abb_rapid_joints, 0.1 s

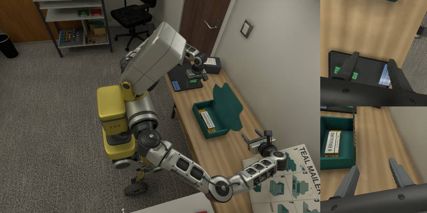R joints 80 50 -77 61 137 -70 -99, 584 -237 152, 21 82 -53, 94 -2 35, 60. L joints 97 46 -94 104 95 -89 -32, 440 185 105, 1 -1 -100, -100 1 -1, 57. Torso joints 365. Base. Camera -23 -491 919, 21 55 -81, 96 -27 7
T_ROB_R: MoveAbsJ [80.2,50.4,-77.2,61.5,136.8,-70.1,-99.1], vmax, fine, tool0;
T_ROB_R: g_MoveTo 59.6;
T_ROB_L: MoveAbsJ [96.8,45.7,-94.1,104.2,94.7,-89.1,-32.2], vmax, fine, tool0;
T_ROB_L: g_MoveTo 57.0;
Set_torso [365.3];
Set_base [0.0,0.0,0.0];

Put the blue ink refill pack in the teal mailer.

T_ROB_R: MoveAbsJ [79.8,50.4,-77.2,61.5,136.9,-69.8,-99.5], vmax, fine, tool0;
T_ROB_L: MoveAbsJ [96.1,55.9,-95.5,112.1,93.0,-88.2,-34.4], vmax, fine, tool0;
Set_torso [369.2];
Set_base [0.0,0.1,0.0];
